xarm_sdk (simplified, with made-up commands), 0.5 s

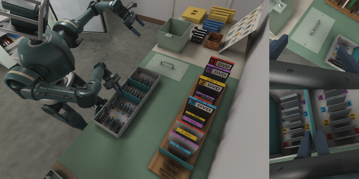R 422 16 59, 61 -21 -76, -33 -94 0, 13. L 484 380 293, 70 0 -71, -1 -100 0, 110. Base. Camera 708 -553 892, -20 58 -79, 97 23 -7
right.set_servo_cartesian([422.2, 16.3, 58.8, -179.9, -40.3, -19.6])
right.set_gripper_position(97)
left.set_servo_cartesian([483.9, 380.5, 293.4, -179.8, -44.7, -0.5])
left.set_gripper_position(850)
base.move(0.0, 0.0, 0.0)

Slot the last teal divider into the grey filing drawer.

right.set_servo_cartesian([410.6, 7.4, 114.8, -179.9, -40.3, -19.6])
base.move(-0.1, 0.1, 0.0)
